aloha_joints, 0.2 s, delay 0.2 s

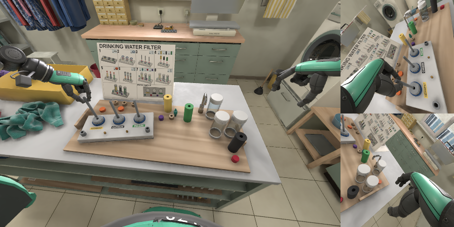R joints 74 83 -60 110 95 -63 -5, 472 -326 1122, 2 1 -100, 86 51 2, 68, tips 15 5 124, 24 89 125, 6 89 125, -10 40 66, -22 39 60. L joints 35 83 -33 92 112 -64 -50, 460 410 1035, 2 -2 -100, -65 76 -2, 0, tips 15 -34 124, 16 -54 125, 6 -45 63, -10 -43 56, -22 -42 51. Torso joints 335. Base. Head 7 45. Camera 99 10 1391, 67 9 -74, 12 -99 -1
[0.617, 1.446, -0.568, 1.611, 1.961, -1.113, -0.869, 0.00, 0.015, -0.034, 0.124, 0.016, -0.054, 0.125, 0.006, -0.045, 0.063, -0.010, -0.043, 0.056, -0.022, -0.042, 0.051, 1.283, 1.453, -1.051, 1.915, 1.650, -1.101, -0.083, 0.71, 0.015, 0.005, 0.124, 0.024, 0.089, 0.125, 0.006, 0.089, 0.125, -0.010, 0.040, 0.066, -0.022, 0.039, 0.060, 0.335, 0.000, 0.000, 0.000, 0.125, 0.784]

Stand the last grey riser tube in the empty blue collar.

[0.612, 1.448, -0.570, 1.609, 1.968, -1.113, -0.875, 0.00, 0.017, -0.047, 0.120, 0.019, -0.041, 0.120, 0.006, -0.045, 0.063, -0.010, -0.043, 0.056, -0.021, -0.041, 0.051, 1.283, 1.452, -1.051, 1.914, 1.649, -1.101, -0.082, 0.71, 0.015, 0.005, 0.124, 0.024, 0.089, 0.125, 0.006, 0.088, 0.125, -0.010, 0.041, 0.065, -0.021, 0.039, 0.060, 0.335, 0.000, 0.000, 0.000, 0.125, 0.783]
